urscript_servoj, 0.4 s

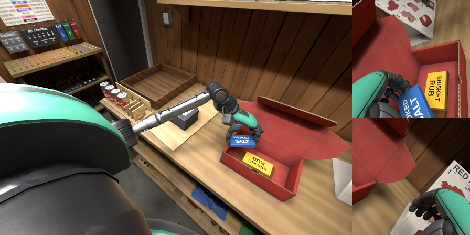R joints 32 88 -49 129 35 -31 52, 452 -258 1008, 28 9 -96, 91 28 29, 72, tips 15 3 125, 21 90 126, 4 90 125, -12 91 122, -28 92 108. L joints 33 34 -32 106 62 -72 -15, 474 83 980, -2 -11 -99, -57 82 -8, 81, tips 16 0 125, 21 -96 126, 4 -96 125, -13 -95 122, -28 -92 108. Torso joints 345. Base. Head 40 42. Camera 80 54 1407, 54 48 -69, 65 -76 -2
servoj([0.5531, 1.5394, -0.8592, 2.2588, 0.6115, -0.5417, 0.9089]) # right
rq_move(63) # right
set_thumb([0.015, 0.003, 0.125]) # right
set_index([0.021, 0.090, 0.126]) # right
set_middle([0.004, 0.090, 0.125]) # right
set_ring([-0.012, 0.091, 0.122]) # right
set_little([-0.028, 0.092, 0.108]) # right
servoj([0.5690, 0.5953, -0.5541, 1.8422, 1.0858, -1.2644, -0.2669]) # left
rq_move(41) # left
set_thumb([0.016, 0.000, 0.125]) # left
set_index([0.021, -0.096, 0.126]) # left
set_middle([0.004, -0.096, 0.125]) # left
set_ring([-0.013, -0.095, 0.122]) # left
set_little([-0.028, -0.092, 0.108]) # left
set_torso([0.345])
set_base([0.000, 0.000, 0.0000])
set_head([0.7031, 0.7367])

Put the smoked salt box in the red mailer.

servoj([0.5529, 1.5406, -0.8590, 2.2629, 0.6078, -0.5435, 0.9134]) # right
set_index([0.021, 0.090, 0.125]) # right
set_little([-0.028, 0.092, 0.109]) # right
servoj([0.7825, 0.3985, -0.7254, 1.5879, 1.1811, -1.3608, -0.6438]) # left
rq_move(79) # left
set_thumb([0.016, -0.013, 0.125]) # left
set_index([0.021, -0.090, 0.126]) # left
set_middle([0.003, -0.091, 0.125]) # left
set_ring([-0.012, -0.093, 0.122]) # left
set_little([-0.028, -0.093, 0.108]) # left
set_base([0.000, 0.000, 0.0003])
set_head([0.7004, 0.7371])
